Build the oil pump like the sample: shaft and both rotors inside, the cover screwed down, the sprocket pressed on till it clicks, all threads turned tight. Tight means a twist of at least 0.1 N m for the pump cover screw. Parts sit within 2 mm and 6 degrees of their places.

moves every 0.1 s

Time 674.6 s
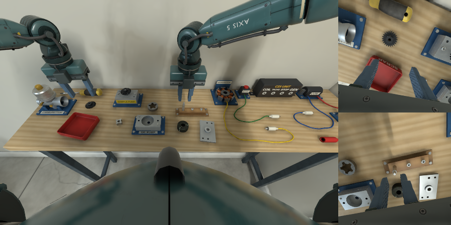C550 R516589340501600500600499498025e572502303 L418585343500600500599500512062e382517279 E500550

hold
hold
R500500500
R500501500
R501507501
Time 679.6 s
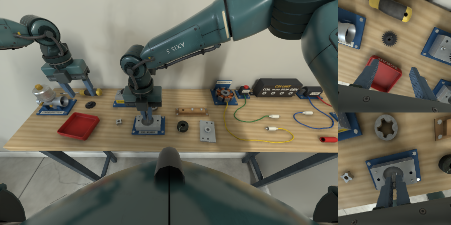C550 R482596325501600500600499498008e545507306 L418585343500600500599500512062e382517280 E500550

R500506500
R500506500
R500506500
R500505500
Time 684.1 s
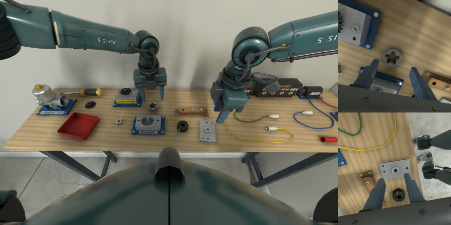C550 R541585317501600500493500400038e605503286 L483595348500600500599500513062e424517308 E500550

R508499499
hold
R500500501500500500500
hold
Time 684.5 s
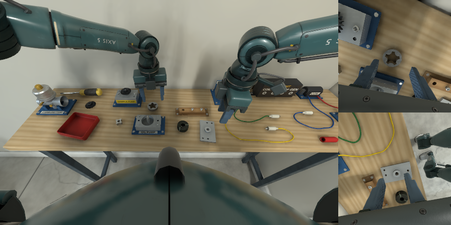C550 R544584316501600500486500401038e606504285 L483595348500600500599500513062e424517308 E500550

hold
L499501500500496500500
L499503501500491500500
L498506501500488500500
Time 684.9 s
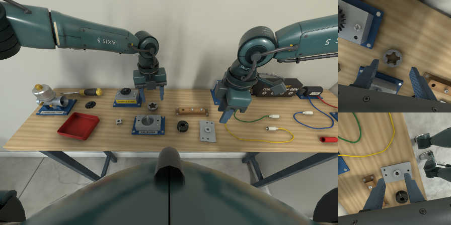C550 R544584316501600500486500401038e606504285 L483596349500600500598500519062e424517308 E500550

L498507500500485501500
L497507500500484501500
L498507500500484500500
L498509500500485500500
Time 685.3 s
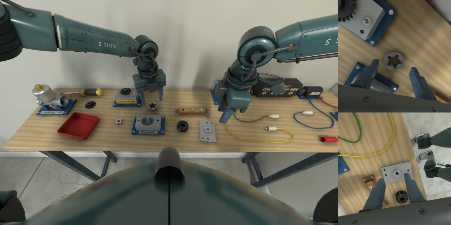C550 R544584316501600500486500401038e606504285 L482599349500600500592500538062e425518309 E500550

L498510500500488500500
L499514501500493500500
L500515500
L500511500
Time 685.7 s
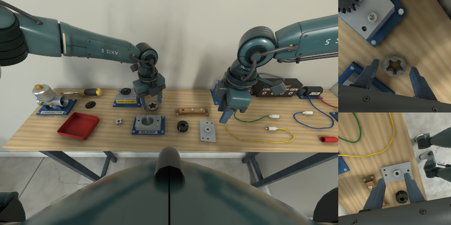C550 R544584316501600500486500401038e606504285 L481605349500600500586500552062e425520309 E500550

L500505500
hold
hold
L500500500500500500460
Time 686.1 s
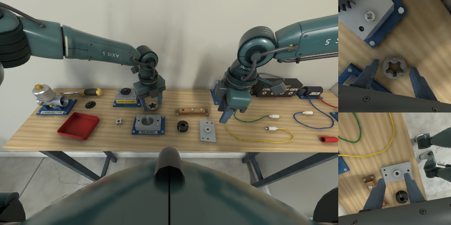C550 R544584316501600500486500401038e606504285 L481606349500600500586500551062e425521310 E500550

L500500500500500500460
L500500500500500500460
L500500500500500500460
L500500500500500500490
L500500500500500500490
L500500500500500500490
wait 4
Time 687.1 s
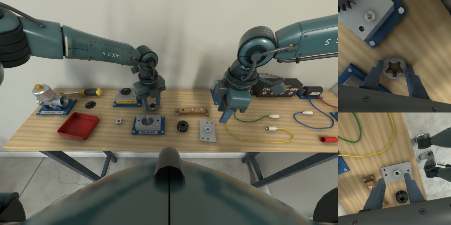C550 R544584316501600500486500401038e606504285 L481606349500600500586500551044e425521310 E500550

L500489500
L500478498
L500469490501499500500
L499466481502499501500
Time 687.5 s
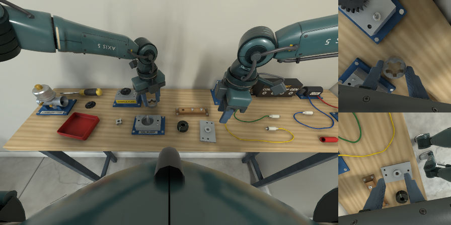C550 R544584316501600500486500401038e606504285 L481598347500600501585500552044e423516308 E500550

L498469472503499502500e489471487
L498475466503498502500e490472486
L498481463502498502500e491475486
L498488463502498502500
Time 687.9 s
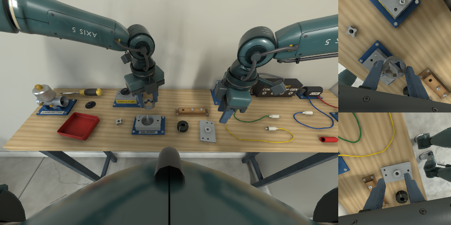C550 R544584316501600500486500401038e606504285 L481586333497600506584500554044e419504302 E500550

L498500473
L499509486501499501500
L499509494
hold
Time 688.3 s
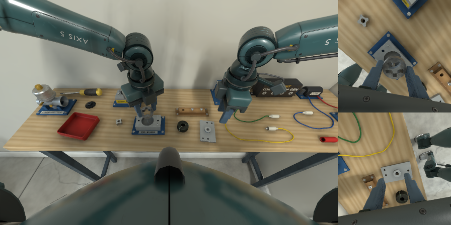C550 R544584316501600500486500401038e606504285 L480588325495600508583500555044e418502300 E500550

hold
L501500500
hold
hold
hold
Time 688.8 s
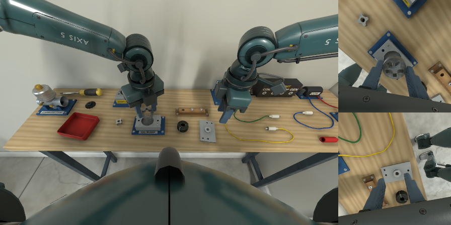C550 R544584316501600500486500401038e606504285 L480588325495600508583500555044e418502301 E500550

L498500499
L496500499
L497502499
L499504499
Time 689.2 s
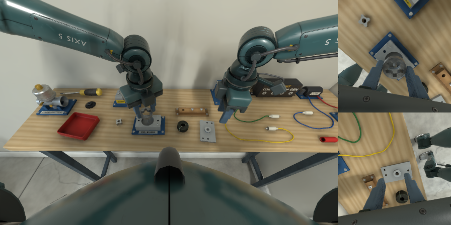C550 R544584316501600500486500401038e606504285 L479589325495600508583500555044e417502300 E500550

L500506500
L500506500
L500505500
L500505500
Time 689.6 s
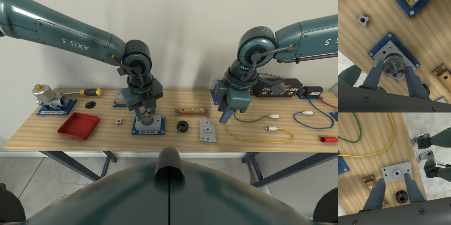C550 R544584316501600500486500401038e606504285 L479591325495600508583500555044e417504301 E500550

L500506500
L500506500
L500505500
L500505500
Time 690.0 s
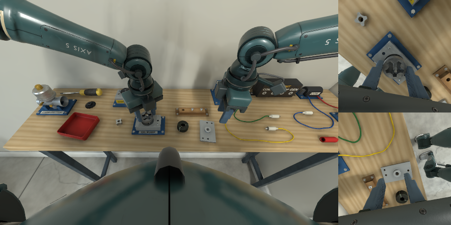C550 R544584316501600500486500401038e606504285 L479594325495600508583500555044e418505302 E500550

L500505500
L500506500
L500506499
L500505499
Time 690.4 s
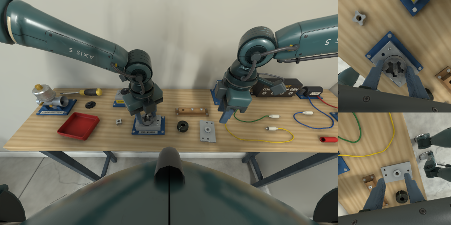C550 R544584316501600500486500401038e606504285 L479597325495600508583500555044e418506303 E500550

L500504500
L500504500498500499500
L500504500495500496500
L500504501493500495500
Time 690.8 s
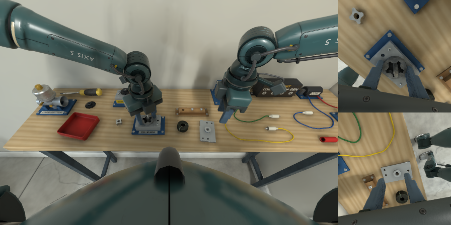C550 R544584316501600500486500401038e606504285 L479599325499600503583500555044e417508303 E500550

hold
hold
R500500499
L500500500
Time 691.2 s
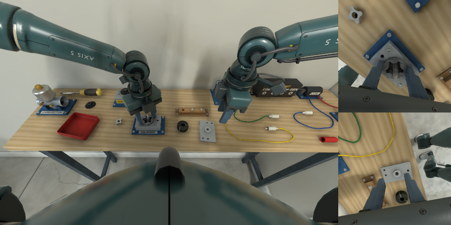C550 R544584316501600500486500401038e606504285 L479599325500600500583500555044e416510303 E500550

L500500500500500500510
L500500500500500500507
hold
hold
hold
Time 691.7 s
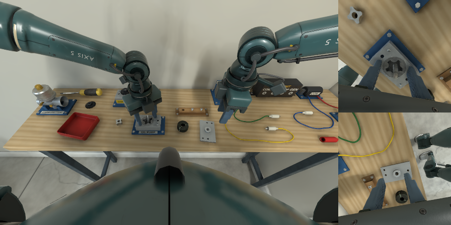C550 R544584316501600500486500401038e606504285 L479599325500600500583500555051e416510303 E500550

hold
L500498500
L500489500
L500479500e498488494
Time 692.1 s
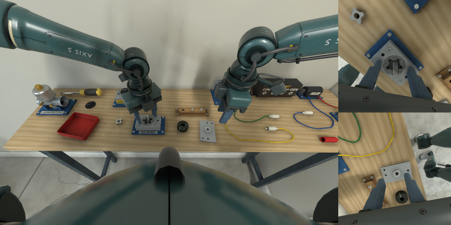C550 R544584316501600500486500401038e606504285 L479596325500600500583500555051e415509303 E500550

L500477500e498487493
L500480500e498490494
L500489500
L500496500
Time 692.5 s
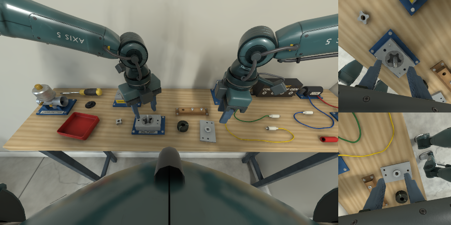C550 R544584316501600500486500401038e606504285 L479589325500600500583500555051e414505300 E500550

L500499500
hold
hold
L498499501500501500488
L491497501500504500500
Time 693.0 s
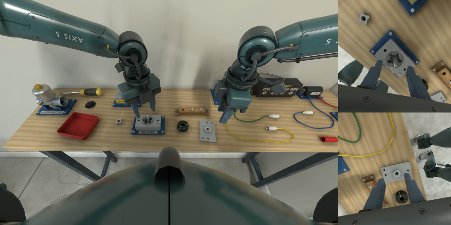C550 R544584316501600500486500401038e606504285 L478588325500600500584500554043e414505300 E500550

L481495502500507500500
L468500503500511500500
L459508504500514500500
L455513505500516500500e467511484
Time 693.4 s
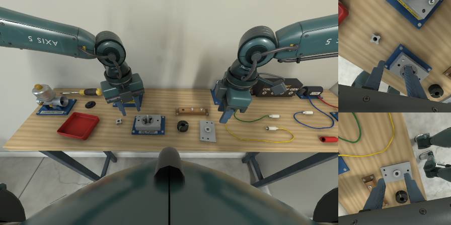C550 R544584316501600500486500401038e606504285 L466589326500600500591500541039e403507296 E500550

L458515504500515500500
L468514503500512500500
L478513502500508501500
L489508501500504501500e492510497
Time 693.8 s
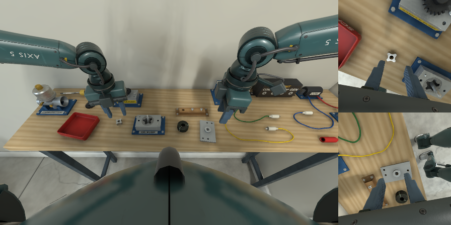C550 R544585316501600500486500401038e606504285 L451596328500600500597500523039e393512290 E500550

Le496506499
hold
hold
L500500500
hold
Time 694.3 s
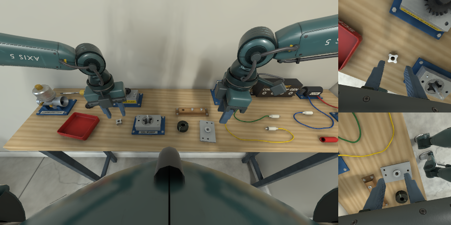C550 R544584316501600500486500401038e606504285 L451596328500600500597500523039e392514290 E500550

L499506501500498500500
L497516501500495500500
L496523500500494500500e498517504
L497522500500496500500e496519503
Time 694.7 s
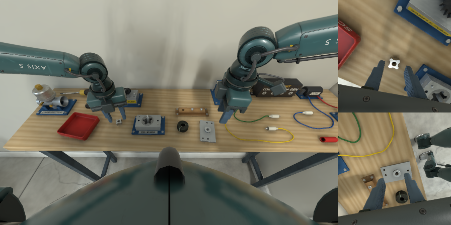C550 R544584316501600500486500401038e606504285 L449603328499600500596501529039e392518291 E500550

L499515500
L500507500
L500503500
hold
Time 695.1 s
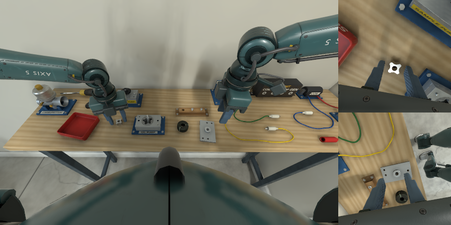C550 R544584316501600500486500401038e606504285 L449606328500600500596500530039e391521292 E500550

L500500500
L500500500500500500460
hold
hold
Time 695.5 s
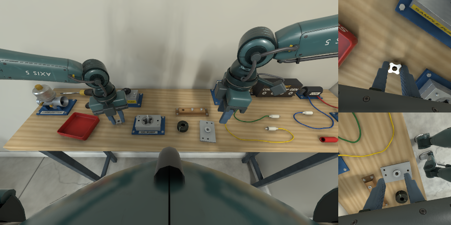C550 R544584316501600500486500401038e606504285 L449606328500600500596500530024e391521292 E500550

hold
hold
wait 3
L502486500
L506472499501502500500
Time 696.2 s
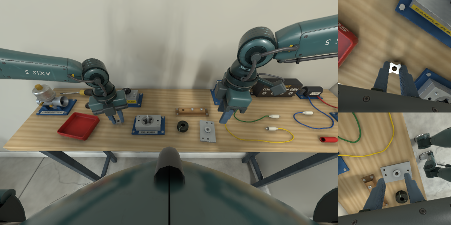C550 R544584316501600500486500401038e606504285 L450604328500600500596500530021e391520291 E500550

L517467498504507500500
L530468497506513500500
L538475495507516501500
L541482495508516501500e525483513
